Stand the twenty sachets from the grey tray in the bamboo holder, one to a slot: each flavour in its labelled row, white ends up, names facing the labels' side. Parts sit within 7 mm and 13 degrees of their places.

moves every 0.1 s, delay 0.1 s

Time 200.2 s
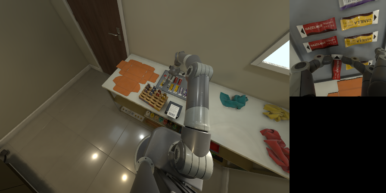C560 R574703422496600496434495425023t500474658i530614665m500520660r470615665e569590336

R489448487508487487500r500501499e485437475
R487452485509483483500i500500499r500502498e475439471
R484453482509479479500
R482451478508477476500i500500499r500499501
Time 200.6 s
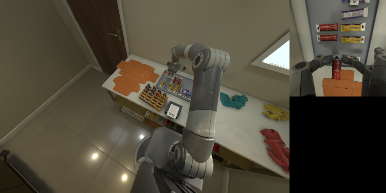C560 R569679416518598511456518412023t500474658i530613666m500520660r470615665e558557321

R479453474507476474500
R477458471506476473500
R474464468504477473500i500500501r500501499
R472469466503478472500
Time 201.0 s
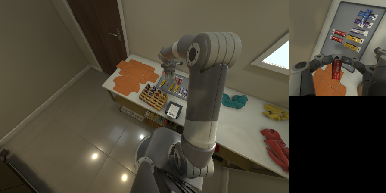C560 R561661406542585531496536407023t500474658i530613666m500520660r470614666e543541307

R471476463502479471500
R469482461502480471500r500499500
R467488459503481470500
R466493456503482468500r500498501
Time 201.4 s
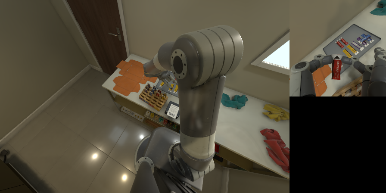C560 R546648388561558554547529416023t500474658i530613666m500520660r470614665e523532289

R465501455504483467500
R464510455505485467500
R468519461505488469500
R474526468505491474500
